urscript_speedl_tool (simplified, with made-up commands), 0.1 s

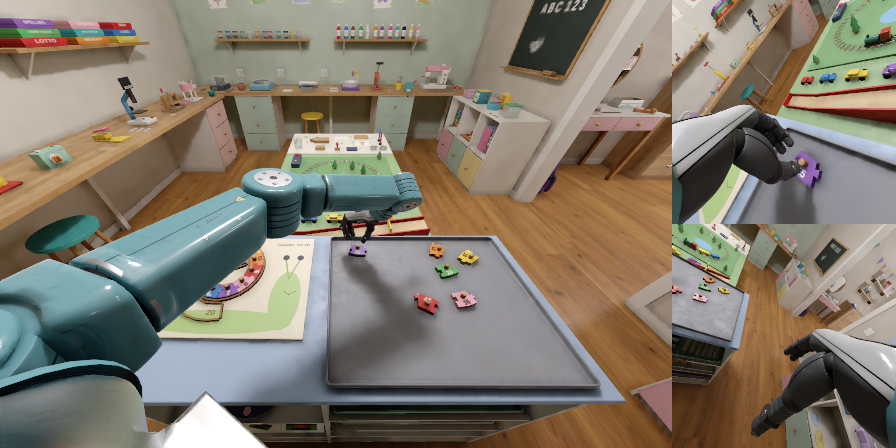R 521 176 -139, 0 100 0, 49 0 87, 96, tips 15 -12 123, 21 106 124, 4 106 125. L 64 462 480, 0 100 0, 87 -1 -49, 23, tips 15 -28 125, 24 -66 126, 6 -66 126. Base. Head 29 41. Camera 528, 0 65 76, 100 0 0

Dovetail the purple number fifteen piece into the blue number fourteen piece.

right: speedl(in_tool([0.000, 0.000, 0.000, 0.00, 0.00, 0.00]), a=5)
right: rq_move(0)
right: set_thumb([0.000, 0.000, 0.000])
right: set_index([0.000, 0.000, 0.000])
right: set_middle([0.000, 0.000, 0.000])
left: speedl(in_tool([0.000, 0.000, 0.000, 0.00, 0.00, 0.00]), a=5)
left: rq_move(193)
left: set_thumb([0.000, 0.000, 0.000])
left: set_index([0.000, 0.000, 0.000])
left: set_middle([0.000, 0.000, 0.000])
set_base([0.000, 0.000, 0.00])
set_head([0.00, 0.00])
